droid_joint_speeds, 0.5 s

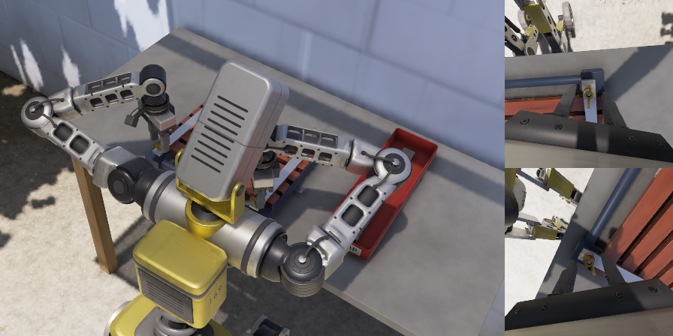R joints 105 14 -76 124 -69 96 -17, 240 -6 899, 0 0 -100, 77 64 0, 45. L joints -22 94 50 137 113 -106 32, 257 313 898, 0 0 -100, 35 94 0, 45. Torso joints 238. Base. Camera -589 -440 1992, 60 33 -73, 52 -85 4

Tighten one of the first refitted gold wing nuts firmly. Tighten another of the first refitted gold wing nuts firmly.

[-0.01, 0.00, -0.01, 0.01, -0.01, -0.01, 0.00, 0.95, 0.00, -0.01, -0.01, 0.01, -0.01, 0.00, 0.00, 0.95, 0.000, 0.000, 0.000, 0.000]
